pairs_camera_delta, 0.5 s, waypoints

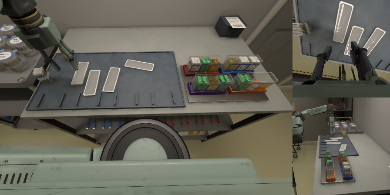R -305 -124 433, 1 51 86, 96 -24 13, 55. Base. Head -1 60. Camera 433, 0 -50 -87

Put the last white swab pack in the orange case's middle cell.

position x=-145 y=-3 z=+10 rotation rx=+0.3 ry=-1.3 rz=-1.5 | base forward=+0 left=+0 turn_left=+0.0
